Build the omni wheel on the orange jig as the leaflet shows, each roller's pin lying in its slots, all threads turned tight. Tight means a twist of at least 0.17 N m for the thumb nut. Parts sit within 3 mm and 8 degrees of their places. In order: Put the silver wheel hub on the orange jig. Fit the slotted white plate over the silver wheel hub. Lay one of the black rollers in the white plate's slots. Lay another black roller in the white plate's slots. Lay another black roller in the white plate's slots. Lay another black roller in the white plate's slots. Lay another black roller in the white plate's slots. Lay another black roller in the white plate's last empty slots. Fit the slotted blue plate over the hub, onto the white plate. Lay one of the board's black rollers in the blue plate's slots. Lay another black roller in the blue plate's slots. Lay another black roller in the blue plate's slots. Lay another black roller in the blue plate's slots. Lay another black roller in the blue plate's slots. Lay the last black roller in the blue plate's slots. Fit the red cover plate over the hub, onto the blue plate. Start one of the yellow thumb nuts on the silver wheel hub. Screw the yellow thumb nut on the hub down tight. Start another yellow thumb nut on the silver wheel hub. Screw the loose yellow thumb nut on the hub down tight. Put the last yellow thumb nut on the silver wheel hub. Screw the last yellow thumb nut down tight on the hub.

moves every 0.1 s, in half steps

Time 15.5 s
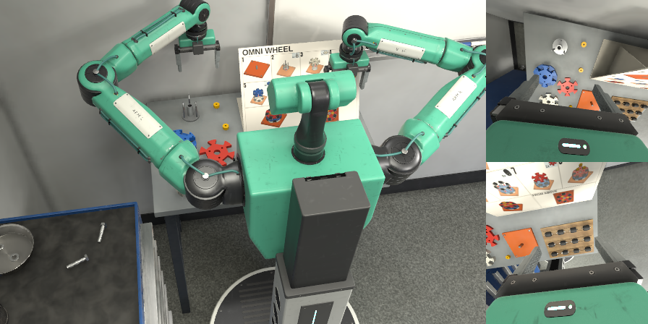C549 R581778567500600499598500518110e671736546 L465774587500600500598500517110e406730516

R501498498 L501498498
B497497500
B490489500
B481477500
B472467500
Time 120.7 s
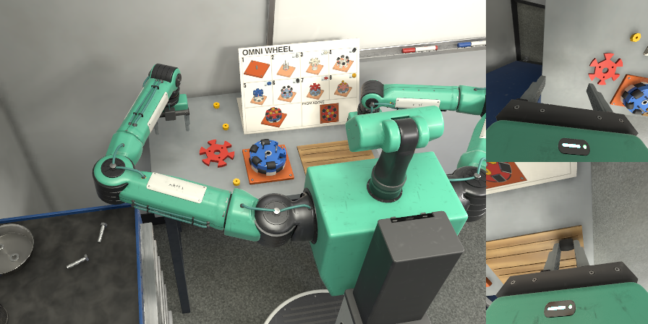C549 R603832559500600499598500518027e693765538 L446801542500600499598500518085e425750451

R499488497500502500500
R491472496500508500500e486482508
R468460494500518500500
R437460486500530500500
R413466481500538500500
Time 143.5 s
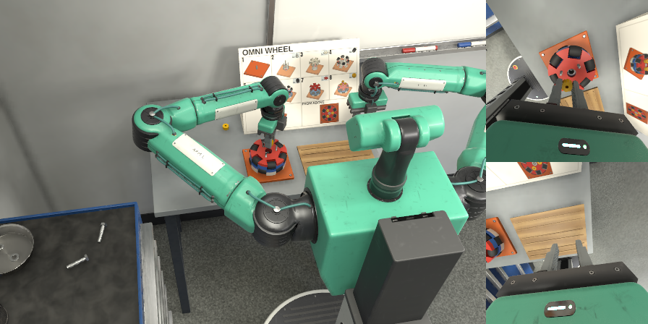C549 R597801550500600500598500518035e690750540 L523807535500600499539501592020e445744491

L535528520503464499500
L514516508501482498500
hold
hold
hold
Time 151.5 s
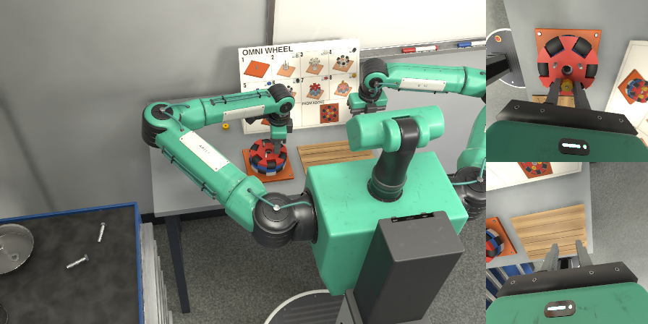C549 R597802550500600500598500518035e690750540 L529817539501600500498500600027e448748495

L501498498500534500489
L501498498500570500500
L501500498502596501500e505502504
L501500498502610501500
L501500498500618500494
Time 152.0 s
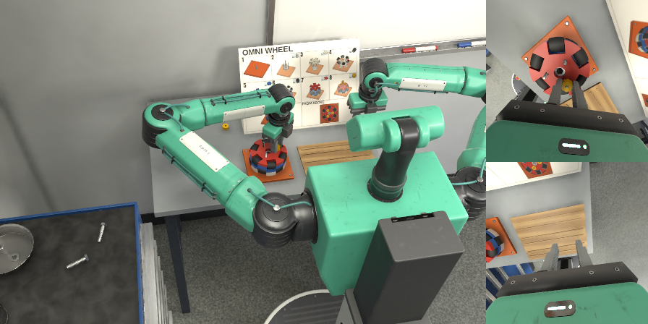C549 R597802550500600500598500518035e690750540 L529817539500600500567500574020e448748496

L499500497499620502500e501504503
L499500497499622502500
L499500497499622502500
L499500497500620500500e503506503
L499500497500620500500
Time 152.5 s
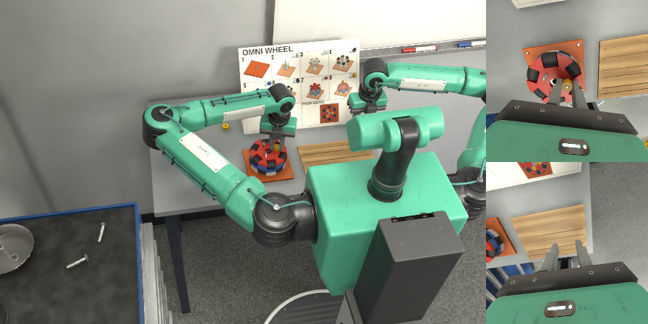C549 R597801550500600500598500518035e690750540 L529817539500600500597500474020e448750496

L499500497501622503500
L499500497501620503500e501504503
L499500497500620500500
L499500497500620500500e503504503
L499500497502620501500
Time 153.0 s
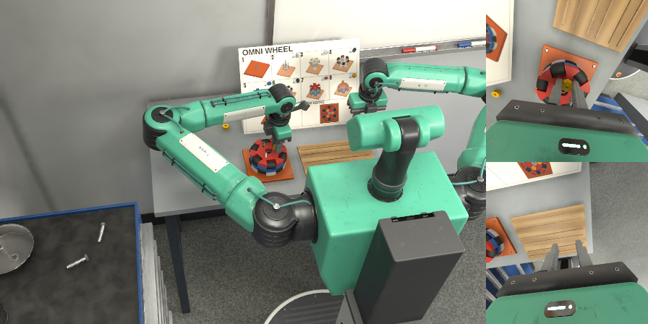C549 R597801550500600500598500518035e690750540 L529817539500600500520500402020e448751496

L499500497502620501500
L499500497500622500500e500504500
L499500497500620500500
L498500499502620501500e502500501
L498500499502620501500
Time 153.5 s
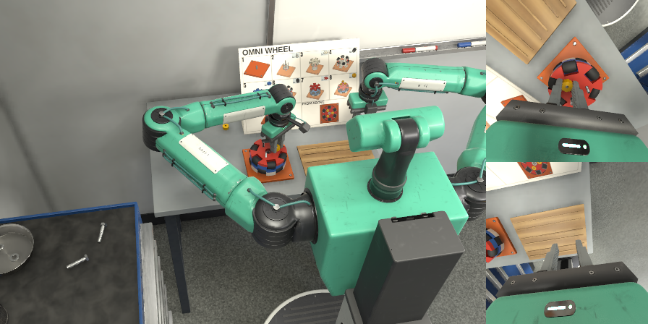C549 R597802550500600500598500518035e690750540 L529817539500600500422500437020e448751496

L498500499502622501500
L498500499500620500500e498502499
L499500497500620500500
L501500498502620501500
L501500498502620501500e498502499
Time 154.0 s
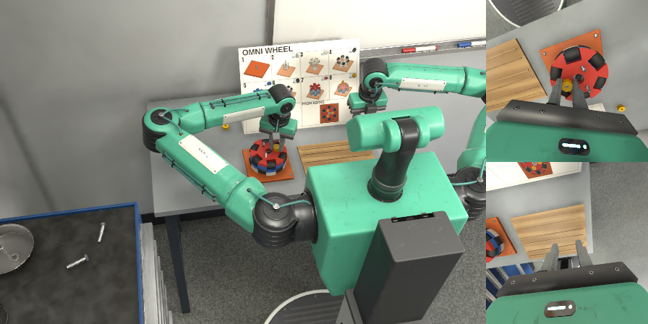C549 R597802550500600500598500518035e690750540 L529817539500600500405500531020e447753496

L501500498500612500500
L501500498500572500500
L501498498500528500500
hold
hold
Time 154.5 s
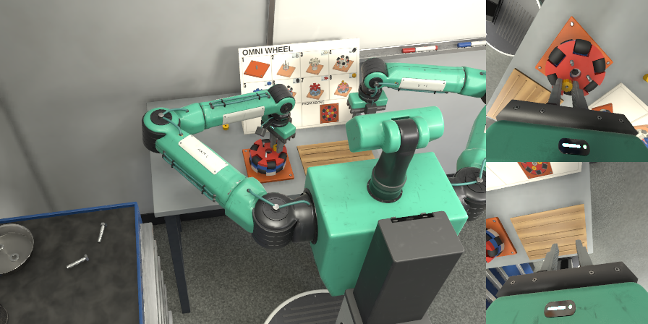C549 R597802550500600500598500518035e690750540 L529817539500600500435500576020e447753496

L501498498500472500510
L501498498500442500507
L501500498500412500500e503500503
L501500498500390500500
L501498498500380500500e500492500
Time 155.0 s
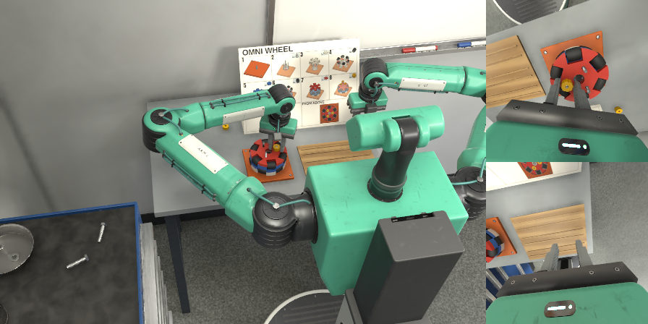C549 R597801550500600500598500518035e690750540 L529817539500600500404500526027e447753496

L499498497500378500500
L501496498500378500500
L501498498500380500500
L501500498500380500500e501498503
L501498498500378500500
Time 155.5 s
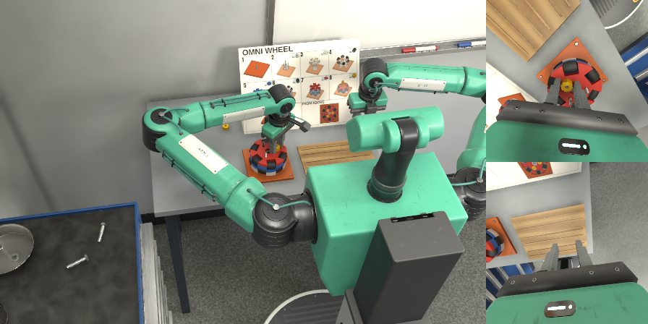C549 R597802550500600500598500518035e690750540 L529817539500600500434500425027e448752496

L501498498500378500500e505494504
L499500497500378500500
L501498498500380500500
L501498498500380500500e505498504
L501498498500378500500
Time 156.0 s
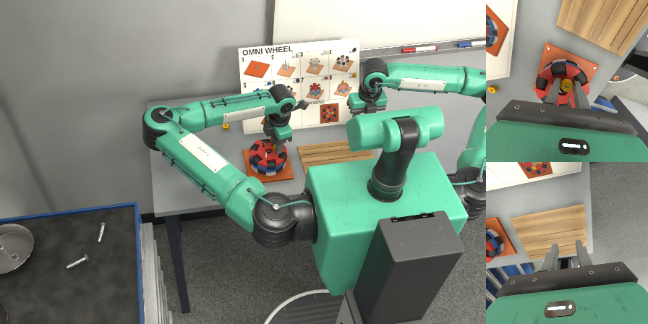C549 R597802550500600500598500518035e690750540 L529817539500600500538500407027e448751496

L501498498500378500500e500492500
L501498498500380500500
L501498498500378500500
L501498498500378500500e503496503
L501498498501380498500
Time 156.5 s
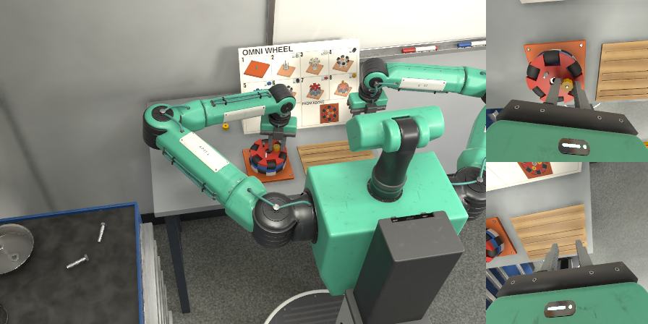C549 R597801550500600500598500518035e690750540 L529817539499600500600501492027e448750496

L501498498501380498500
L499500497500378500500e502498501
L498498499500378500500
L501498498500378500500e502492501
L501498498501378498500
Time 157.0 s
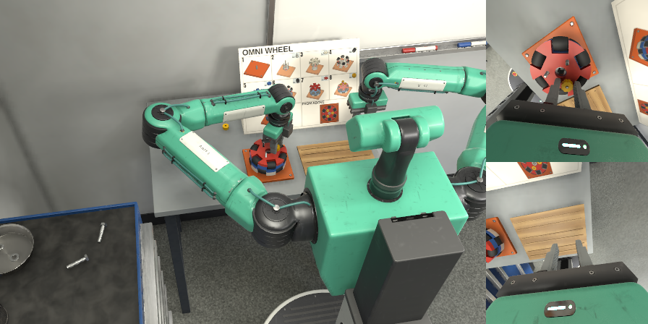C549 R597802550500600500598500518035e690750540 L529817539500600500541500591027e448748496

L501498498500388500500
L501500498500428500500
hold
hold
L501498498500500500500
hold
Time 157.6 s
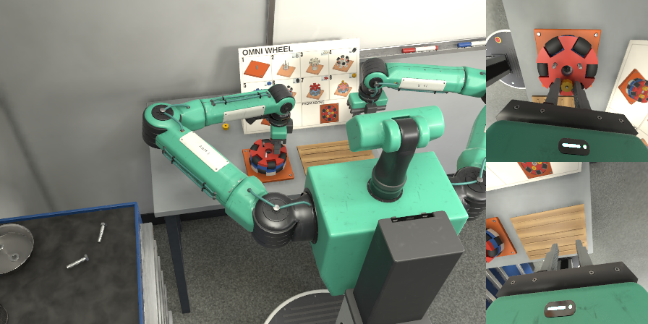C549 R597802550500600500598500518035e690750540 L529817539500600500499500600027e448748496

L501498498500506500489
L501498498500534500500e500494500
L501498498500566500500
L501498498500594500500
L501498498500610500494e499506502
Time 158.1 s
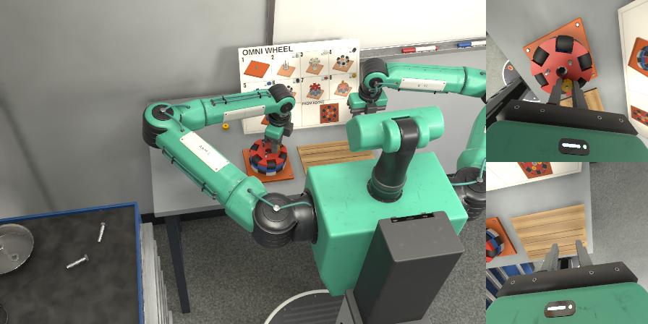C549 R597802550500600500598500518035e690750540 L529817539500600500541500591020e448748496

L501498498500618500500
L501498498500620500500
L499498497500620500500e498502499
L499498497500620500500
L499498497500620500500
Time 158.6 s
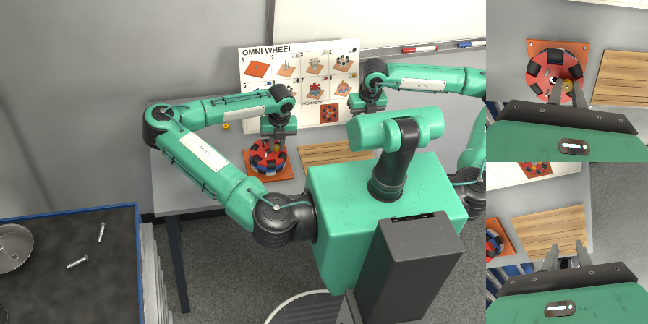C549 R597802550500600500598500518035e690750540 L529817539500600500600500495020e448749496

L501498498500620500500e501506503
L501498498500620500500
L501498498500622500500
L499498497500620500500e498502499
L499498497500620500500
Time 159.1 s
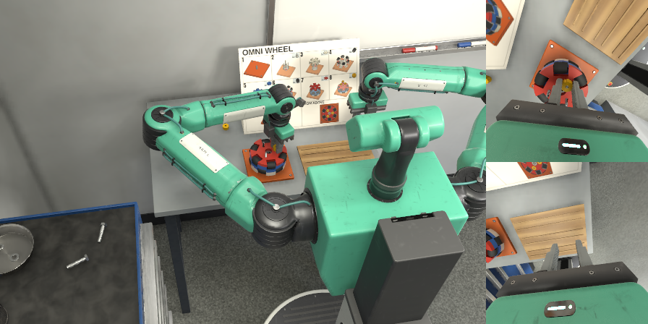C549 R597802550500600500598500518035e690750540 L529817539500600500541500409020e448751496

L499498497500620500500
L499498497500620500500e503504503
L501498498500620500500
L501498498500620500500
L501498498500620500500e498502499
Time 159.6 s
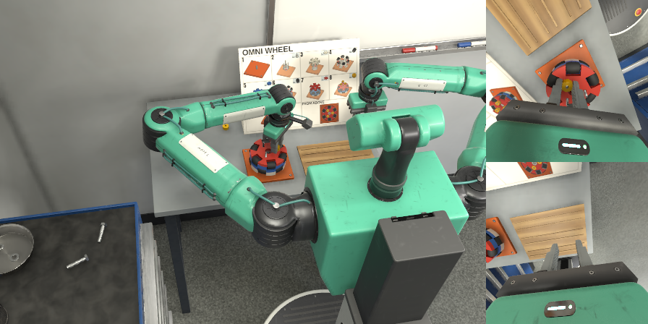C549 R597802549500600500598500518035e690750540 L529817539500600500446500416020e448752496

L499498497500620500500
L501498498500620500500
L501498498500620500500e498500499
L501498498500620500500
L501498498500622500500
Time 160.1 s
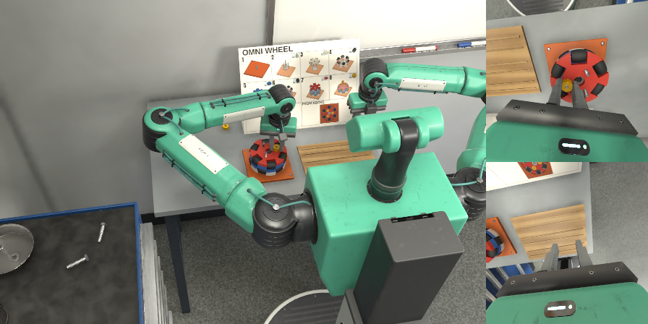C549 R597802550500600500598500518035e690751540 L529817539500600500402500521020e448752496

L501498498500620500500e501504503
L501498498500612500500
L501498498500572500500
hold
hold
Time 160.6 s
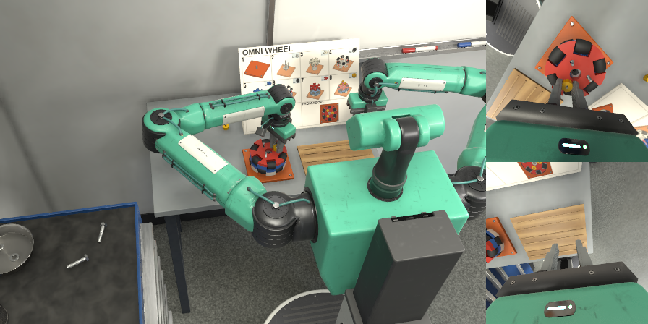C549 R597802550500600500598500518035e690750540 L529817539500600500434500576020e447753496

hold
L501498498500472500510
L501498498500442500507
L501498498500412500500e500494500
L501498498500390500500
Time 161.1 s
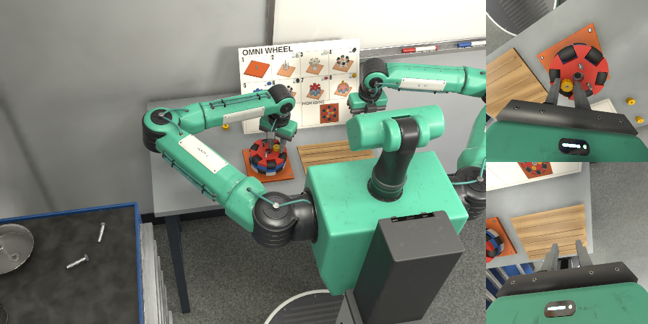C549 R597802550500600500598500518035e690750540 L529817539500600500411500546027e447753496

L501496498500380500500
L499498497500380500500e500494500
L499498497500378500500
L501498498500378500500
L501498498500378500500e505498504
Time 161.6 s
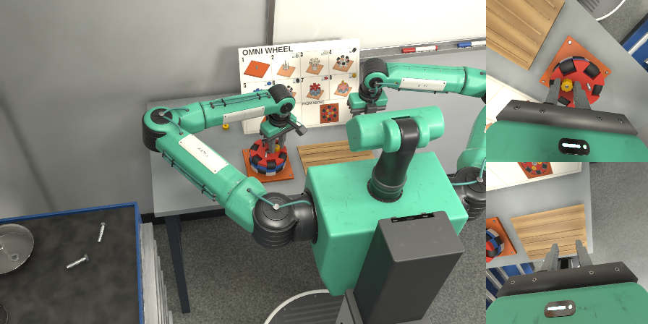C549 R597802550500600500598500518035e690750540 L529817539500600500426500433027e448752496

L501498498500380500500
L501498498500378500500
L501500498500378500500e503500503
L499498497500380500500
L501498498500380500500e500492500
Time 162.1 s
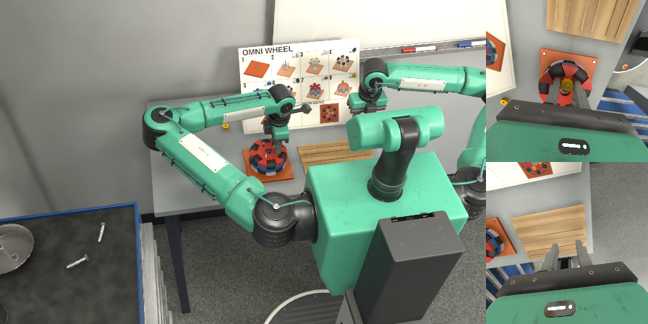C549 R597802550500600500598500518035e690750540 L529817539500600500516500401027e448751496

L501498498500378500500
L501498498500378500500
L501498498500378500500e503498503
L501498498501378498500
L501498498501380498500e502496501
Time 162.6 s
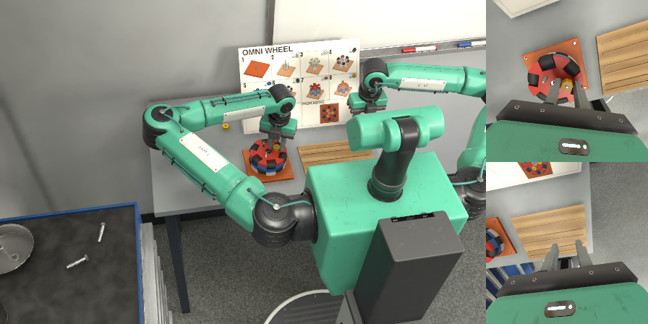C549 R597802550500600500598500518035e690750540 L529817539500600500598500481027e448750496

L501500498500380500500
L501498498500378500500
L501498498500378500500e498496499
L499498497501380498500
L501498498500378500500e500490500
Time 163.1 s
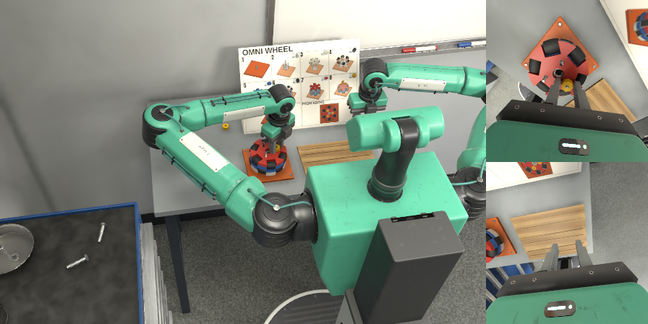C549 R597802550500600500598500518035e690750540 L529817539500600500569500572027e448749496

L501498498500378500500
L501498498500388500500
L501498498501428498500
hold
L501498498500496500500
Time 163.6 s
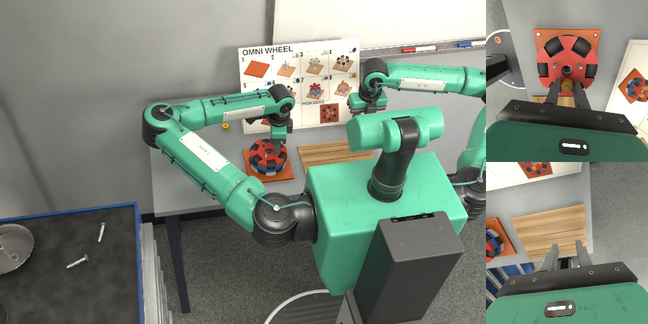C549 R597802550500600500598500518035e690750540 L529817539500600501500499600027e448748496

hold
L501500498500506500489
L501500498500532500500
L501498498500566500500e503500503
L501498498500594500500
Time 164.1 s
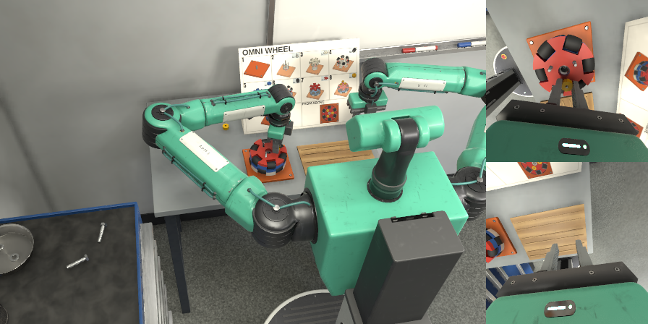C549 R597802550500600500598500518035e690750540 L529817539500600500531500595020e448748496

L501498498500610500500
L499498497500618500494e500502500
L499498497500620500500
L501498498500622500500
L501498498500620500500e499504502
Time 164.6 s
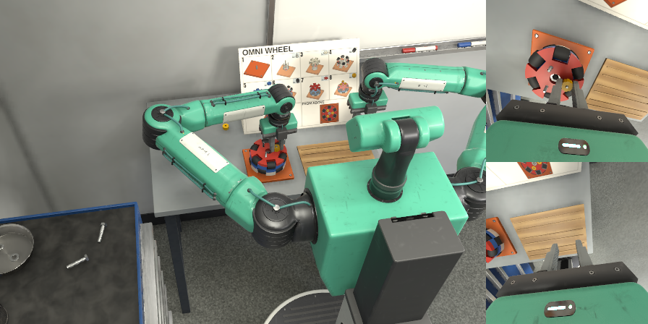C549 R597802550500600500598500518035e690750540 L529817539500600500599500517020e448750496

L501498498502620501500
L501498498502620501500
L499498497500620500500e498502499
L499498497500620500500
L501498498500620500500
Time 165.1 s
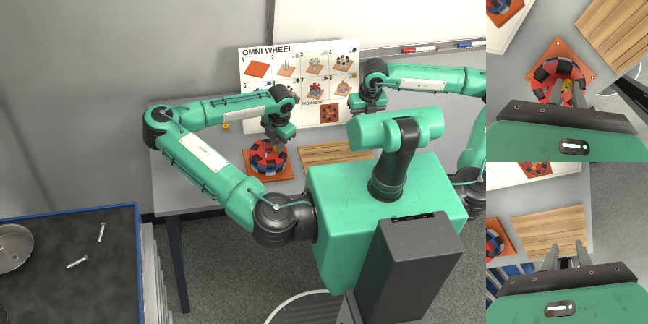C549 R597802550500600500598500518035e690750540 L529817539500600500560500420020e448750496

L501498498500620500500e501506503
L501498498500620500500
L501498498502620501500
L499498497502620501500e500502500
L499498497500620500500
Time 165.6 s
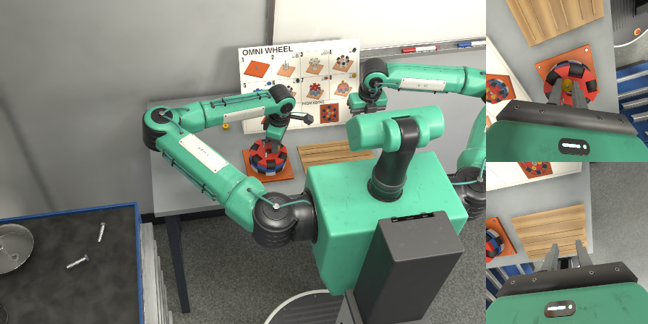C549 R597802550500600500598500518035e690750540 L529817539500600500466500406020e448752496

L499498497500620500500
L501498498502620501500e500500500
L500498500502620501500
L500498500500622500500
L501498498500620500500e501504503
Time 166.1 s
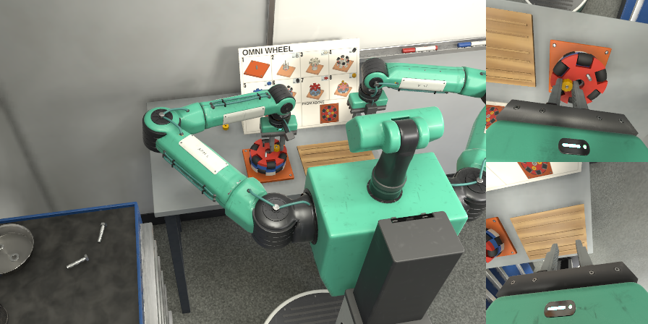C549 R597801550500600500598500518035e690751540 L529817539500600500400500499020e448752496

L499498497500620500500
L499498497500620500500
L501498498500612500500e498502499
L501498498500572500500
L501498498500528500500
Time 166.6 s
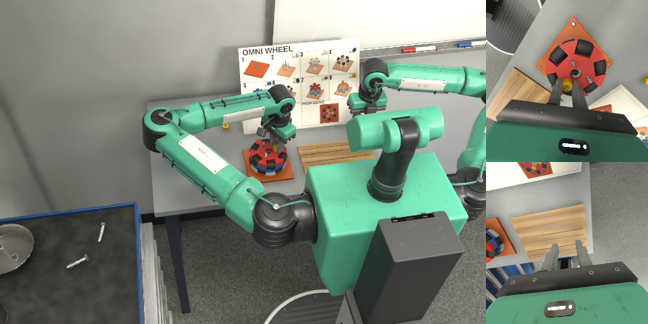C549 R597802550500600500598500518035e690750540 L529817539500600500433500574020e448753496

hold
hold
L501498498500474500510
L501498498500444500507
L501498498500414500500
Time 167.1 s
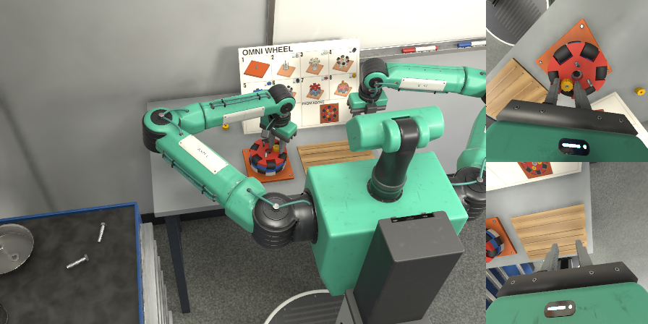C549 R597802550500600500598500518035e690750540 L529817539500600500417500555027e448753496

L501498498500394500500e503496503
L499498497500384500500
L499498497500382500500
L501500498500384500500e500496500
L500498500500384500500
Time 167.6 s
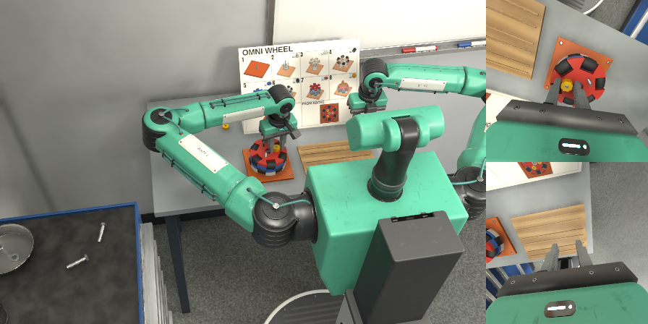C549 R597802550500600500598500518035e690750540 L529817539500600500411500455027e448752496

L501498498500382500500
L501498498500382500500e503500503
L501500498500382500500
L501498498500382500500e505498504
L501500498500384500500
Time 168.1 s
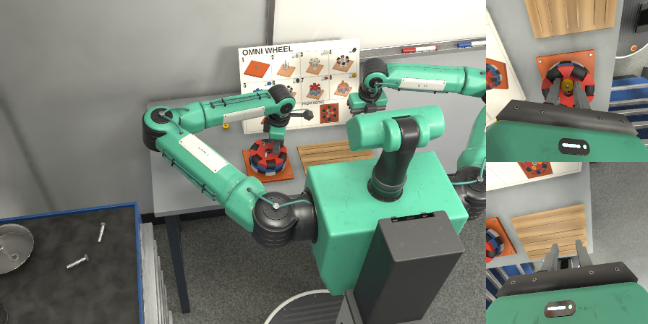C549 R597802550500600500598500518035e690750540 L529817539500600500498500400027e448752496

L501498498500384500500e502492501
L501498498500384500500
L501496498500382500500
L501498498500382500500e503498503
L499500497500382500500
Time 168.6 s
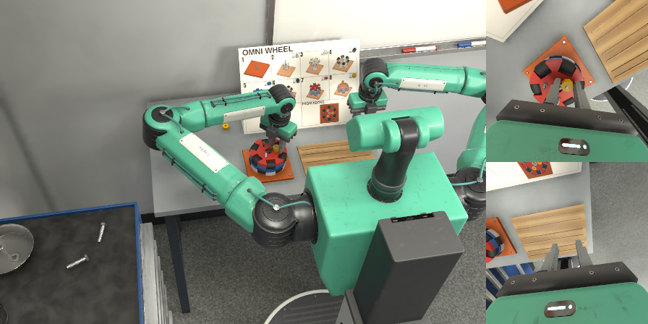C549 R597801550500600500598500518035e690750540 L529817539500600500587501450027e448750496

L501498498501382498500
L501498498501384498500e502498501
L501498498500382500500
L501498498498382499500e500492500
L501498498500382500500
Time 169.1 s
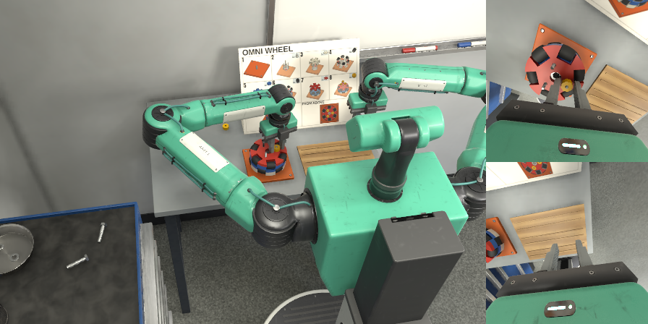C549 R597802550500600500598500518035e690750540 L529817539500600500585500552027e448749496

L499498497500384500500
L501498498501384498500
L501498498501390498500e502496501
L501498498500430500500
L501498498500474500500
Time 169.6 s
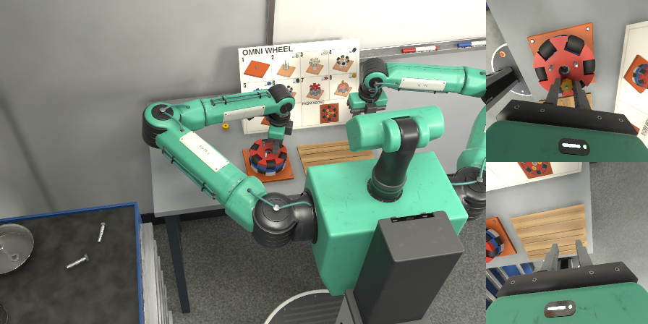C549 R597801550500600500598500518035e690750540 L529817539500600500519500598027e448748496

hold
hold
L501498498500534500482
L501498498500570500500
L501500498500596500500e501504503
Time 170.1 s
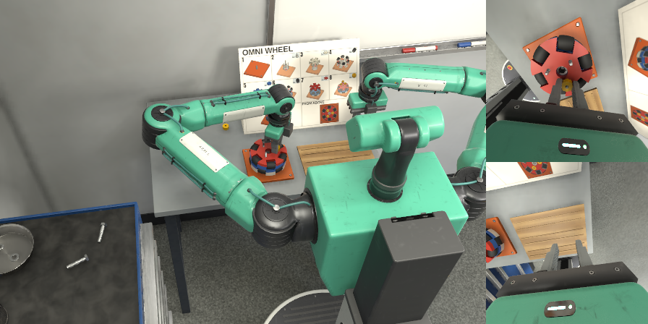C549 R597802550500600500598500518035e690750540 L529817539500600500548500588021e448749496

L501500498502612501500
L501500498502620501500
L501500498500622500500e503506503
L499500497500622500500
L499500497500622500500
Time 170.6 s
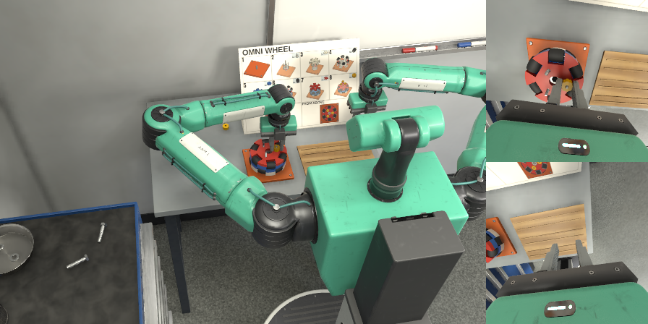C549 R597802550500600500598500518035e690750540 L529817539501600500600499497021e448750496

L499500497499622502500e501502503
L501500498502622501500
L501500498502622501500
L499500497502622501500e505506504
L499500497501622503500
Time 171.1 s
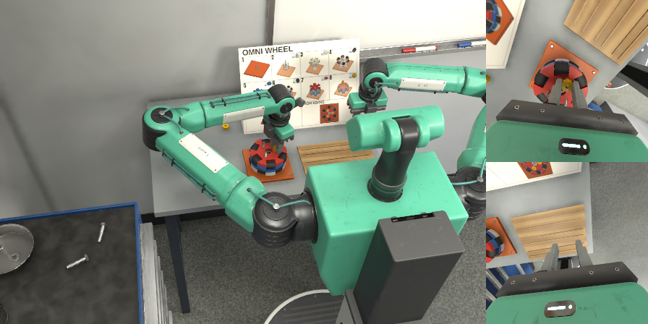C549 R597801550500600500598500518035e690750540 L529817539500600500542500409021e448751496

L499500497502622501500
L498500499500620500500e500502500
L500500500500622500500
L500500500502622501500
L498500499502622501500e503504503
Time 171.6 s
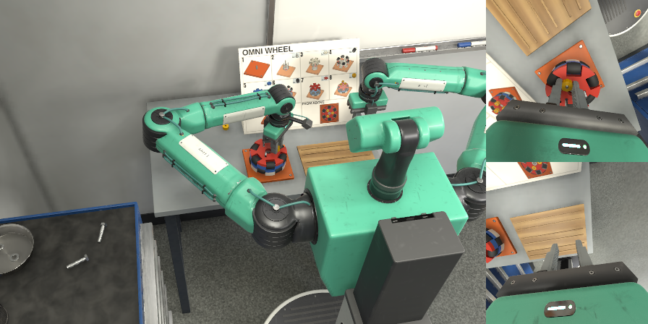C549 R597801549500600500598500518035e690751540 L529817538500600500438500422020e448752496

L498500499502622501500
L499500502502616501500
L499500502502582501500e500498500
L500500500502544501500
L501500498500524500500
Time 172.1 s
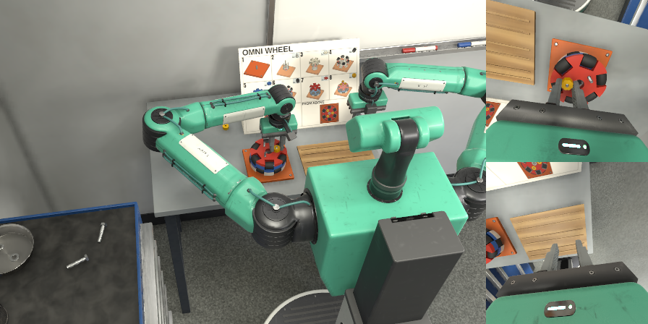C549 R597802550500600500598500518035e690751540 L529817539500600501401500483021e448752496

L501500498500518500500
L501500498500518500500
L499500497500516500500
L499498497500510500500
hold
